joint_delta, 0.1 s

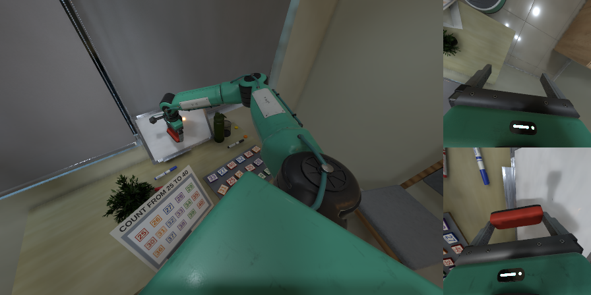R joints 91 49 -106 80 -97 66 -50, 716 -389 947, 22 -6 -97, 97 -11 22, 107. L joints 154 65 -134 93 114 -106 21, 504 497 1304, 0 0 -100, 0 100 0, 110. Torso joints 689. Base. Head -50 45. Camera 107 -62 1482, 45 -54 -71, -77 -64 0

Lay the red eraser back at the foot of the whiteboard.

R479476502462531505264483 B500500500
